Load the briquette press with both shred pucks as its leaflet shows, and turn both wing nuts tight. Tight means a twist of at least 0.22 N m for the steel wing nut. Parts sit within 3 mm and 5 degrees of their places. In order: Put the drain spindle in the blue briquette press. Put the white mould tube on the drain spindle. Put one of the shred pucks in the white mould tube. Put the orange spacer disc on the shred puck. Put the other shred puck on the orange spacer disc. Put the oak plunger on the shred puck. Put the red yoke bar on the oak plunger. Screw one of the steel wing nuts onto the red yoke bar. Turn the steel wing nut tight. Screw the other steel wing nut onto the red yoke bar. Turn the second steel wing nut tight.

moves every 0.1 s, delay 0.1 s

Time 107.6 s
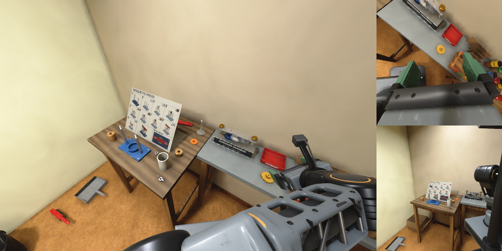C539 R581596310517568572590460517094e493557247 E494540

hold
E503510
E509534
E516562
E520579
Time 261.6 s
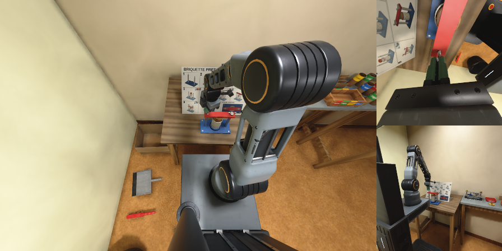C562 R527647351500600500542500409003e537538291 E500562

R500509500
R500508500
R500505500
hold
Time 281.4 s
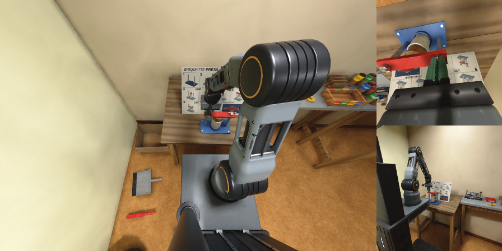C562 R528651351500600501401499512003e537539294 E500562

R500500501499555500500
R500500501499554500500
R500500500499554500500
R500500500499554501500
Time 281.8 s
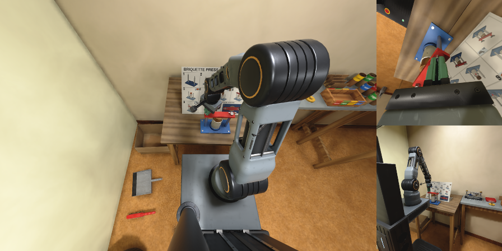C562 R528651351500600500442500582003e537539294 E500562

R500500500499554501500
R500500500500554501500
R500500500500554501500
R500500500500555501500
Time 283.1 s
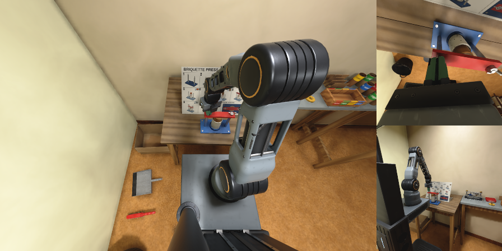C562 R528652351500600500594500534003e537540294 E500562

R500500500500499500540
R500500500500494500540
R500500500500475500540
R500500500500456500537
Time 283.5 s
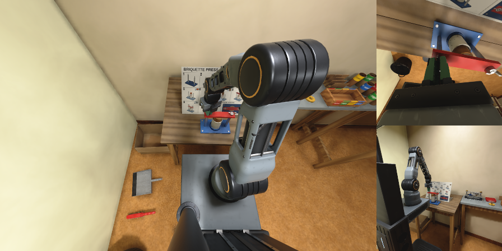C562 R528652351500600500593500538013e537540294 E500562

R500500500500447501500
R500500500500446501500
R501500500500446500500
R500500500500446500500
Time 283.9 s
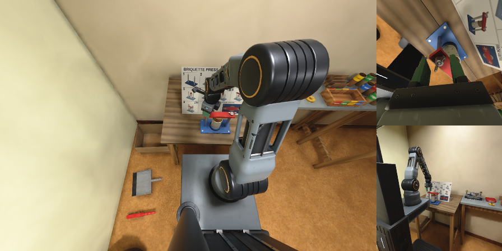C562 R528652351499600500542501591049e537540294 E500562

R500500500500446500500
R500500500500446500500
R500500500500446501500
R500500500500446501500
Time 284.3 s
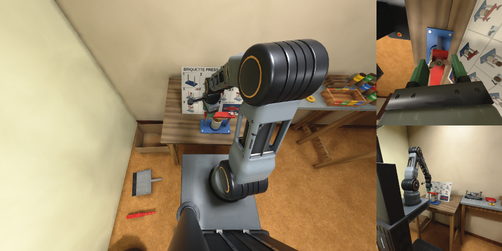C562 R528652351500600499462501592050e537540294 E500562

R500500500501446500500
R500500500501446500500
R500500500500446500500
R500500500500446500500
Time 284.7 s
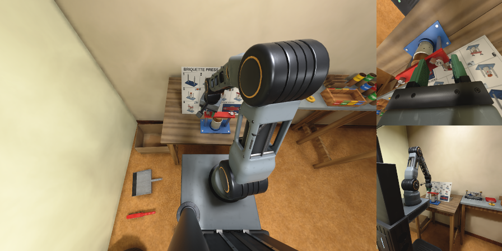C562 R528652351500600500406500534050e537539294 E500562

R500500500500446500500
R500499500500445500500
R500499500500445500500
R500500500500446500500
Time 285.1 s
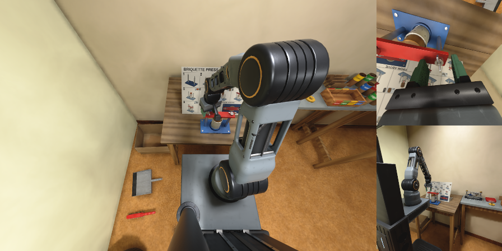C562 R528652351500600500412500453050e537539294 E500562

R500500500500446500500
R500500500500446500500
R501500500500446500500
R501500500500446501500
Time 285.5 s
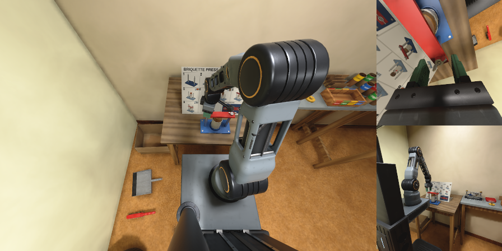C562 R527651351500600500475500403050e537539294 E500562

R500500500500446501500
R500500500501446500500
R500500500501446500500
R500500500500450500500
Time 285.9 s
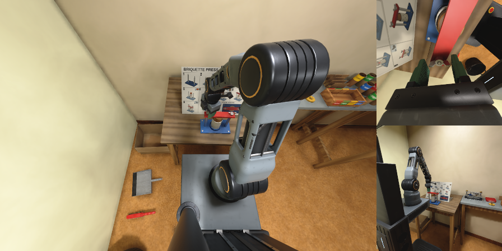C562 R528651351500600500555500416050e537539294 E500562

R500500501500469500500
R500500500500489500500
hold
R500500500
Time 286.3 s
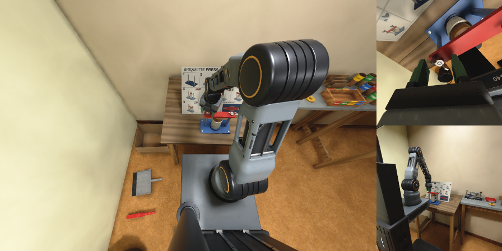C562 R528652351500600500588500452050e537540294 E500562

R500500500500501500460
R500500500500501500460
R500500500500501500460
R500500500500501500500
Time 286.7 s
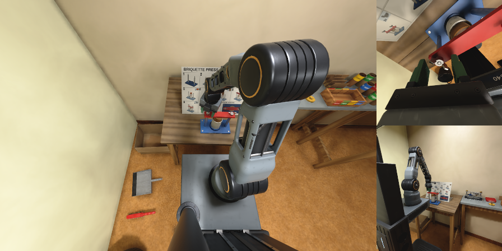C562 R528652351500600500587500451050e537540294 E500562

R500500500500505500460
R500500500500523500461
R500500500500541500500
R500500501500549500500
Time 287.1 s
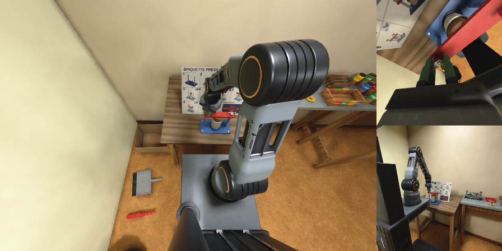C562 R528652351500600500573500432017e537540294 E500562

R500500500500550500500
R500500500500550500500
R500500500499550500500
R500500500499550500500
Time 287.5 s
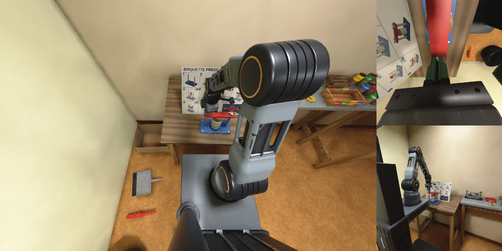C562 R528652351500600500505500400003e537539294 E500562

R500500500500550500500
R500500500500550499500
R500500500499550500500
R500500500499550500500
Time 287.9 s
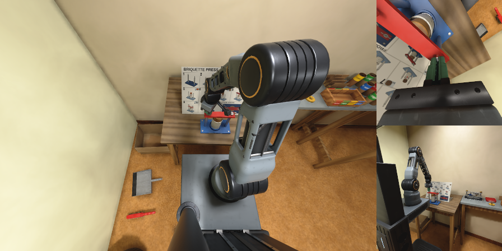C562 R528652351499600500434500425003e537539294 E500562

R500500500499550499500
R500500500499550499500
R500500500499550500500
R500500500499551500500
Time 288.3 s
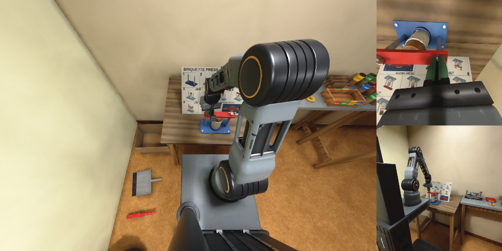C562 R528652351500600500400500491003e537539294 E500562

R500500500499551500500
R500500500499550500500
R500500500499550500500
R500500500499550501500
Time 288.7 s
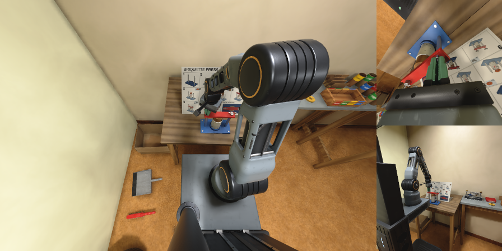C562 R528652351500600500423500563003e537539294 E500562

R500500500499550501500
R500500500499550501500
R500500500500547501500
R500500500500529501500
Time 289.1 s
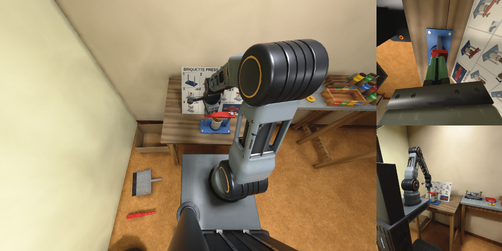C562 R528652351500600500487500599003e537540295 E500562

R500500500500511501500
hold
hold
R500500500500506501500
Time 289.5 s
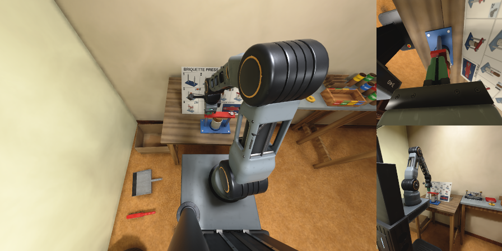C562 R528652351500600500504500600003e537540294 E500562

R500500500500510500500
R500500500500508500500
hold
hold
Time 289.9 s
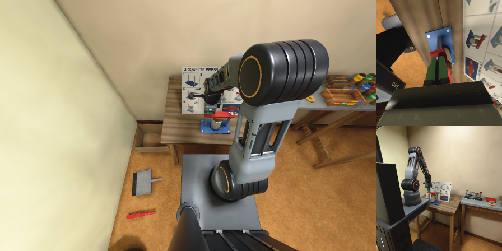C562 R528652351500600500511500599003e537540294 E500562

R500500500500502500519
hold
hold
hold
hold
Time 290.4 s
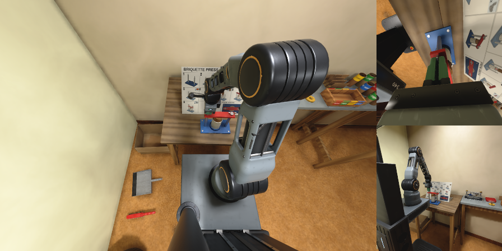C562 R528652351500600500512500599008e537540294 E500562

hold
hold
hold
R501486497500500500540
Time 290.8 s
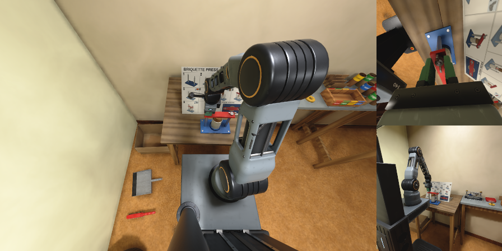C562 R528652351500600500513500599022e537540294 E500562

R501471492500500500540
R503465481500500500540
R505467472499500500540
R505470471499500500540
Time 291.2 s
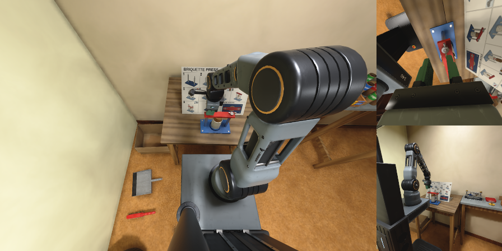C562 R529640345500600500513500599036e538536284 E500562

R504473475500500500540
R503480481500500500540
R502486486499500500535
R501493493
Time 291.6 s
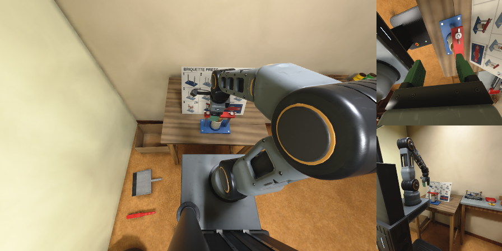C562 R530629335500600500513500599072e541533266 E500562

hold
hold
hold
hold
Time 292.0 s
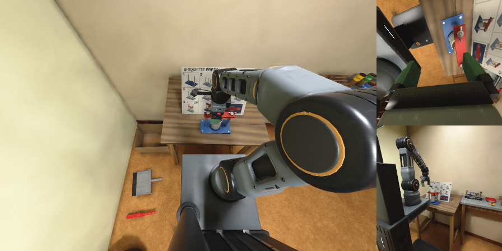C562 R530628334500600500513500599094e542533263 E500562

hold
hold
hold
hold
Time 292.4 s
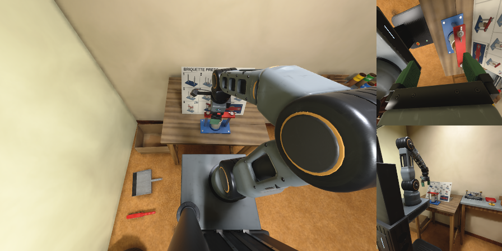C562 R530628334500600500513500599094e542533263 E500562

hold
hold
hold
hold
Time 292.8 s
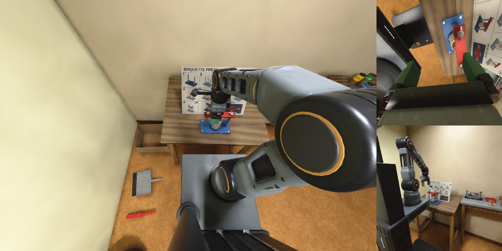C562 R530628334500600500513500599094e542533263 E500562

done
